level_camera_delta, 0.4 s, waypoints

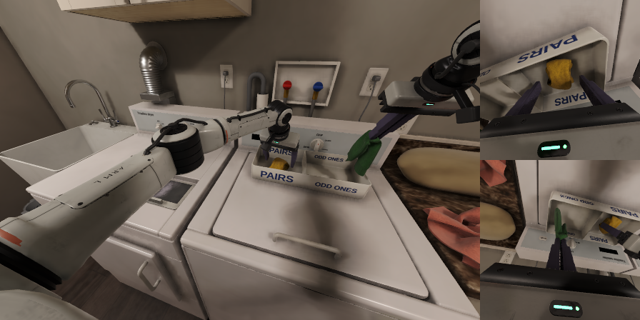R 396 197 428, 11 83 54, -98 0 21, 3. L 169 380 566, 21 90 38, -87 0 49, 100. Base. Camera 1363, 0 56 83, 100 0 0

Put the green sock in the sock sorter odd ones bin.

R511555540501500499497 L482434484500500500500 B500500500
